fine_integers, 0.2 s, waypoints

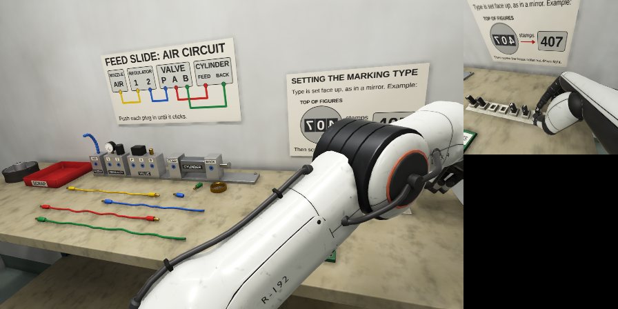R 660 -460 935, 14 56 -82, 97 -24 0, 4, tips 22 48 175, 23 85 177, 9 62 104, -14 57 92, -30 56 83. Base. Camera -80 -171 1331, 92 20 -33, 18 -98 -11
65952,-45969,93457,-21198,-16496,-6640,351,2188,4829,17522,2264,8458,17677,880,6163,10372,-1396,5690,9245,-3015,5567,8349,0,0,0

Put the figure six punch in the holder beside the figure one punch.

65945,-45962,93454,-21217,-16491,-6639,429,2190,4861,17516,2261,8430,17673,881,6211,10388,-1399,5742,9259,-2962,5567,8375,-1,2,0
